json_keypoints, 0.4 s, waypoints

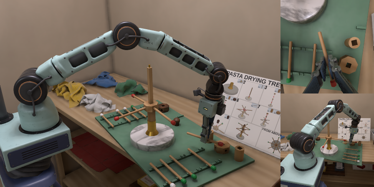R 585 -279 90, -3 13 -99, 97 26 0, 8. Base. Camera -174 -966 700, 51 77 -38, 82 -57 -5
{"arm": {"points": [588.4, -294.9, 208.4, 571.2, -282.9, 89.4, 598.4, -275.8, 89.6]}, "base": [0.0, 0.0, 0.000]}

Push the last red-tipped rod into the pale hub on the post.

{"arm": {"points": [616.4, -202.5, 272.4, 597.2, -199.9, 153.5, 610.1, -184.0, 153.6]}, "base": [0.3, 0.0, 0.000]}
